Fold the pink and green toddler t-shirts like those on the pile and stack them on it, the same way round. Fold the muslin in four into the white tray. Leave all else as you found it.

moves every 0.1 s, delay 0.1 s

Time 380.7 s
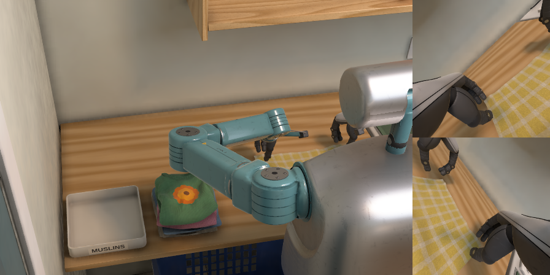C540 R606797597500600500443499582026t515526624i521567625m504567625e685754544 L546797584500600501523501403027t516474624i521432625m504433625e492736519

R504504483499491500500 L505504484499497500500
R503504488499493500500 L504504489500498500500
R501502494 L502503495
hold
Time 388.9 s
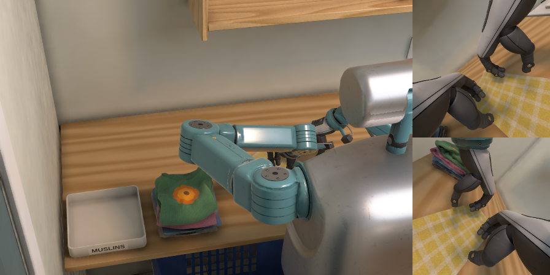C540 R577796582501600500405501532040t515519624i521574625m504574625e660767541 L557796566500600501544500410040t515480624i521426625m504426625e498734523

R494501504500495501500 L505502494500496501500
R497501502 L503501497
hold
L500500500
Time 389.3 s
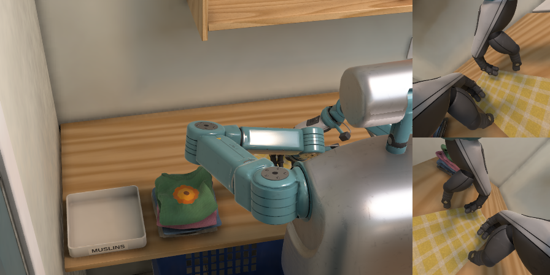C540 R575796584500600500403500526040t515519624i521574625m504574625e657765543 L559796564500600500548501412040t515480624i521426625m504426625e501736525

hold
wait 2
R500503500 L500503500
R500507500 L500507500
R500510500 L500510500e501502500
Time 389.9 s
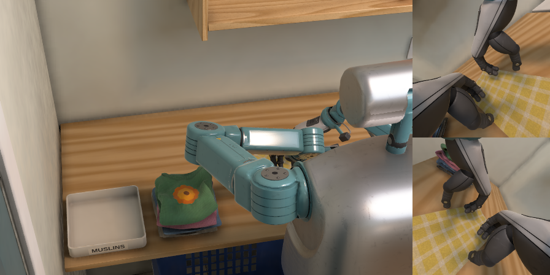C540 R575797584500600500404500526040t515519624i521574625m504574625e657765543 L559797564500600500548500412040t515480624i521426625m504426625e501737525

R500511500 L500511500
R500512499 L500511500
R500512499 L500512499
R500512500 L499512499
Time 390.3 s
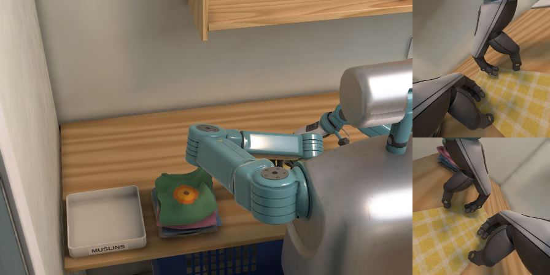C540 R575802584500600500404500526040t515519624i521574625m504574625e657767541 L559802564499600500548501412040t515480624i521426625m504426625e502738524

R500512500 L499512500
R500511500 L500510500
R500508500 L500508500
R500504500 L500505500
